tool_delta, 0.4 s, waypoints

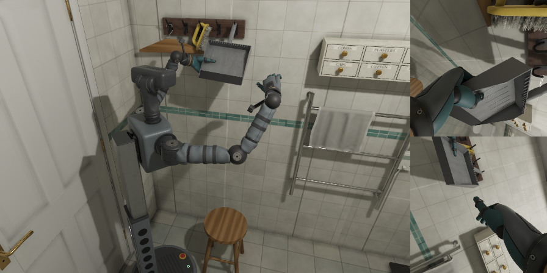R 317 477 1187, 51 50 70, -30 -66 69, 0, tips 64 96 81, 21 80 125, 5 80 125, -12 81 121, -33 81 110. L 44 435 1498, 100 -3 -1, -3 -67 -74, 0, tips 15 -40 123, 21 -53 125, 4 -51 124, -12 -50 121, -27 -50 108. Camera 1939, 0 52 85, 100 1 0

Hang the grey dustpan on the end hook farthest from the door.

R500499498t500500500i500500500m500500500r500500500l500500500 L498487503500502504500t499468483i497526484m501508496r501504499l502502500
